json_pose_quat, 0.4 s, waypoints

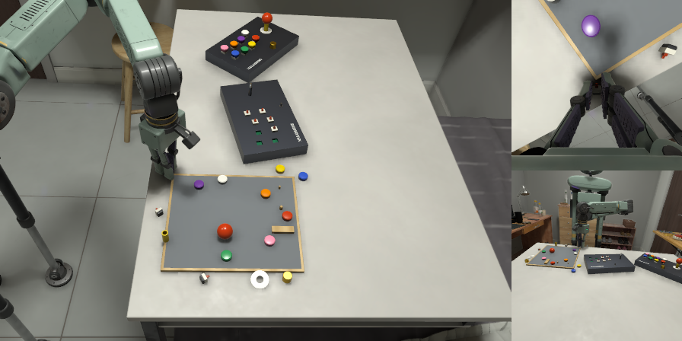R 582 -45 28, 0 0 -100, -63 -78 0, 13. Camera 649 -707 789, 13 64 -76, 99 -11 7
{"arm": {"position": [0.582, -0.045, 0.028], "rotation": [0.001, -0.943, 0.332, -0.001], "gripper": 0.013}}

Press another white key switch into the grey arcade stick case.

{"arm": {"position": [0.608, -0.037, 0.053], "rotation": [-0.016, -0.949, 0.309, -0.053], "gripper": 0.008}}
